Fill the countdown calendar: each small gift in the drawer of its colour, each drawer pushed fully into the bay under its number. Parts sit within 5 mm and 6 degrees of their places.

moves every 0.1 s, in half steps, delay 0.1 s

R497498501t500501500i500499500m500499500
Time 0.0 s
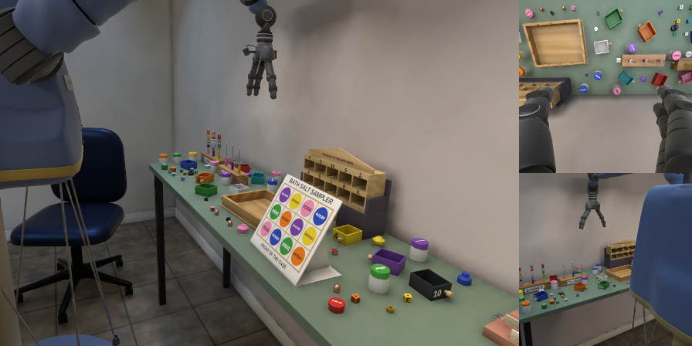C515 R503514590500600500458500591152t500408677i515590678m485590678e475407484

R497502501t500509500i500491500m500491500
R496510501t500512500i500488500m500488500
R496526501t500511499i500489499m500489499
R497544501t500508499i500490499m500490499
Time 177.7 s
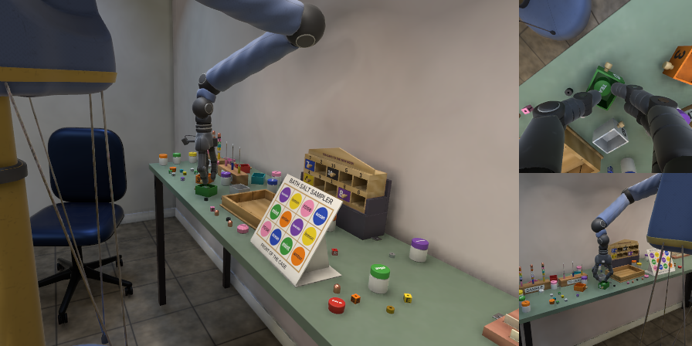C515 R451595574510600497530500596022t500482677i515517678m485536678e527462526

R485498504496552485500m500488500e468504559
R484500505495534491500m500488500e478544517
R490498503496520495500m500488500e490594462
R500500497498510497500t500504498i500497499m500498499e496588450
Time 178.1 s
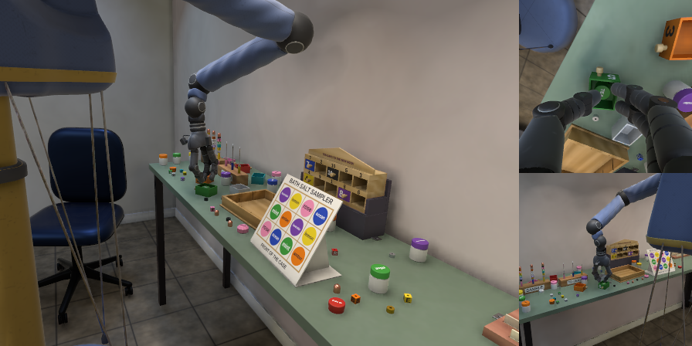C515 R450595575514599492551500586015t500482677i515517678m485521678e522471529

Rt500499500i500501500m500495500
Ri500501500
hold
hold
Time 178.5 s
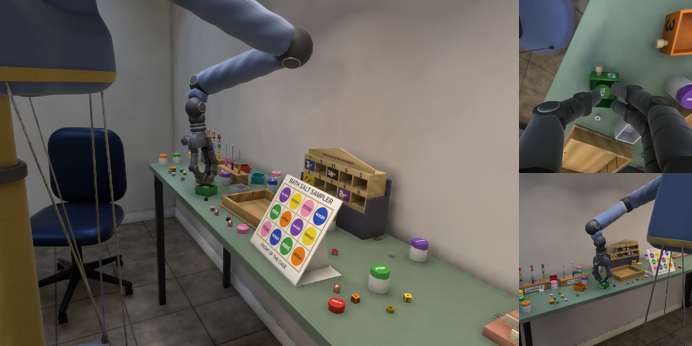C515 R450595575514599491551500586014t500481677i515518678m485518678e521476527

hold
R496498495501502502500t500495500i500505500m500504500
Rt500487500i500513500m500513500e506510482
R495498497501502502500t500479500i500520500m500520500e508506484
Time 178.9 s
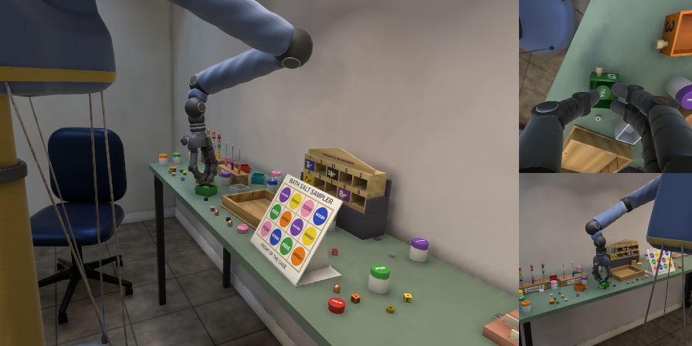C515 R450595574514599492552500585025t500476677i515523678m485523678e522477525

R495500497502500503500t500481500i500519500m500520500e508490491
Re510478497
R499502498502500503500i500506500e509478495
R497506500e509480498
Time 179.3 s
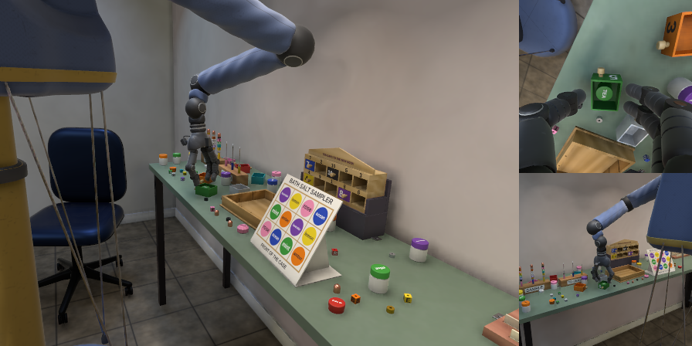C515 R450596574511599494552500585062t500457677i515541678m485542678e523474525

R499514498e504484505
R497522500e500488510
R498528501e498500504
R497526500e499510496
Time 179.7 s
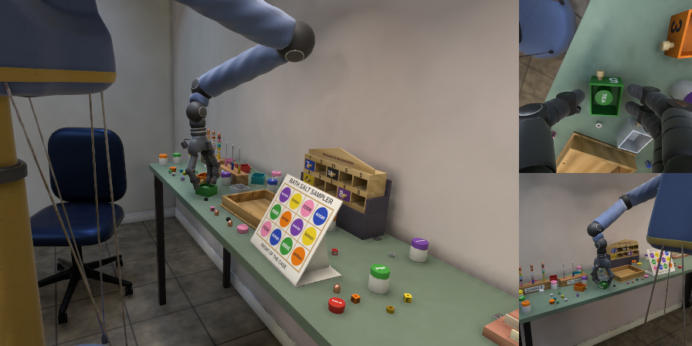C515 R450600574511599494552500585063t500457677i515542678m485542678e523472528

R497518500e499512493
R499506498e501504494
hold
hold
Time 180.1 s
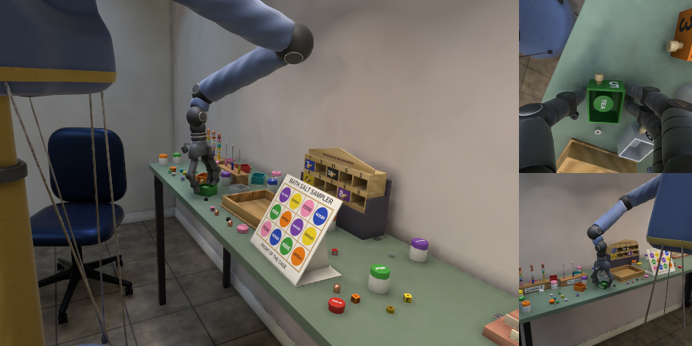C515 R450603574511599494552500585063t500457677i515542678m485542678e522473527

hold
Rt500505500i500495500m500495500
R497498500
Rt500506500i500495500m500495500
Rt500506500i500495500m500494500
Rt500506500i500495500m500494500
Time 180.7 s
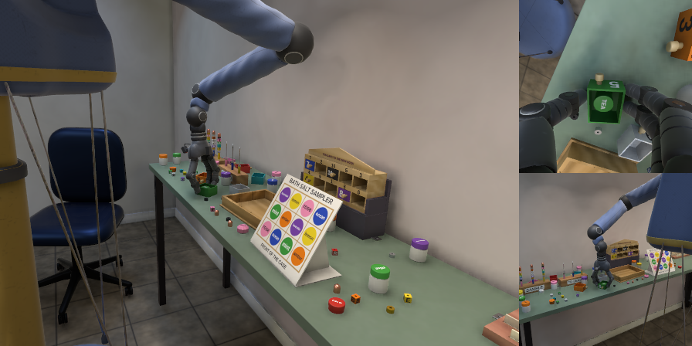C515 R450603574511599494552500585051t500463677i515536678m485536679e522473527

Rt500501500i500499500m500499500
Rt500506498i500496499m500496499
Rt500512497i500492498m500492498
Rt500515495i500489497m500489497
Rt500514496m500489497
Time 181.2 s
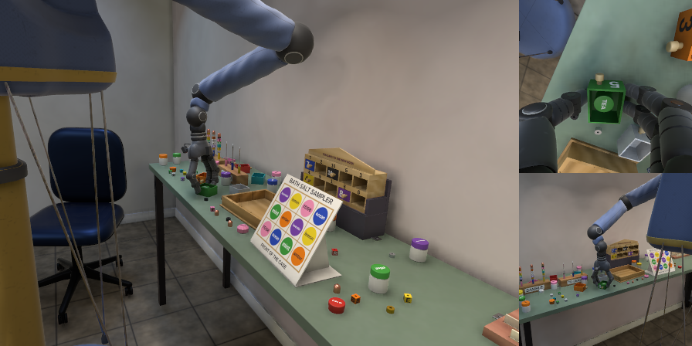C515 R450603574511599494552500585048t500465677i515535678m485536678e522473527

Rt500515496i500488497m500488497
Ri500488498
hold
hold
R497490500
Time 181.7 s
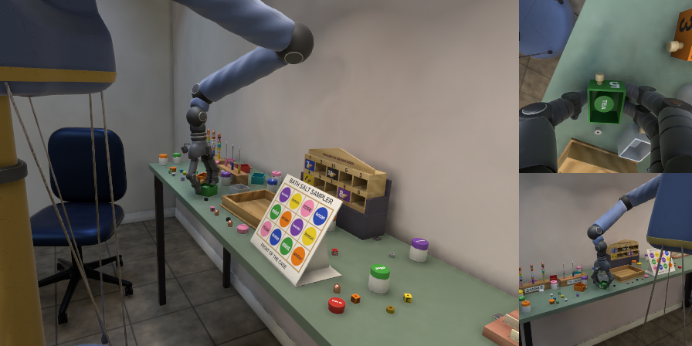C515 R450603574511599494552500585048t500465676i515535678m485535678e522473527

R500482497
R507470492e513464500
R514460486e520440502
R527452476498500501500e531438478
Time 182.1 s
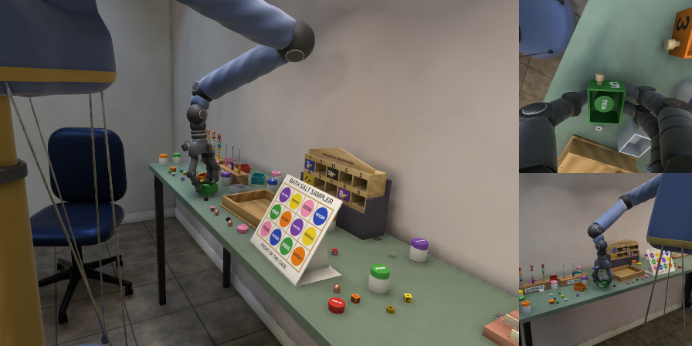C515 R451599573511599494552499585048t500465676i515535678m485535678e524466528

R541450465497496505500e541450442
R557450452497492505500e549454414
R569452442497486505500e550454399
R577456436497478502500e548454390
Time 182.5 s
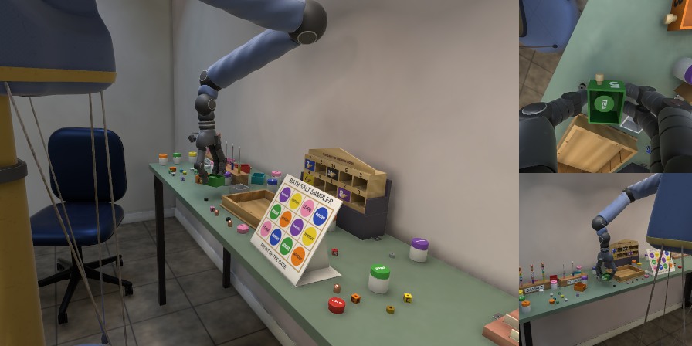C515 R461589565508599493548502588048t500465676i515535678m485535678e534455512

R582460432498472501500e542456382
R582468430497468500500e538460378
R584472428499466498500e530462374
R585476427499466498500e524466366
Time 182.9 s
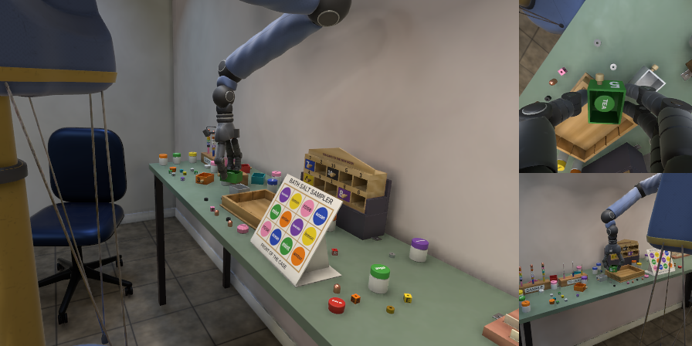C515 R479582550509599494528503596048t500465676i515535678m485535678e542446487

R588480427499468498500e517468361
R584482428499470498500e506476367
R579484432500470497500e500484365
R580484434500468497500e493488360
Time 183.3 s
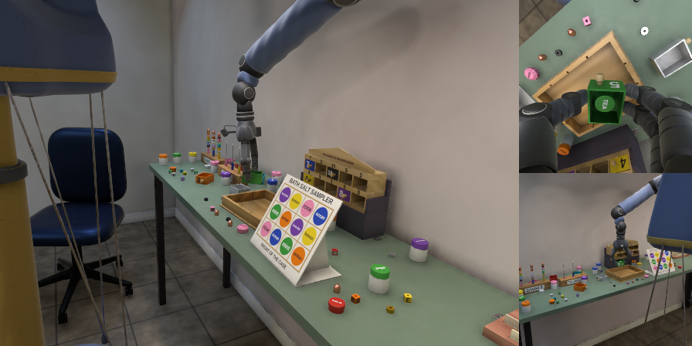C515 R500578533511599497502503600048t500465676i515535678m485535678e544441458

R585484430500468497500e485484359
R587482426499468498500
R587480426499466498500
R586480429502466499500
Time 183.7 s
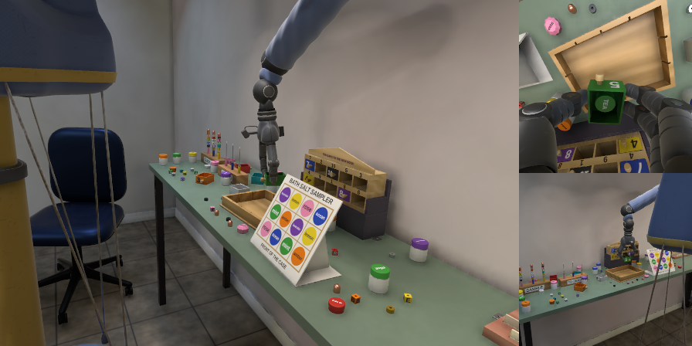C515 R519574518512599499478504597048t500465676i515535678m485535678e539437429

R588480427502468499500
R585478430500472497500
R582476432500476497500
R575476443503482498500
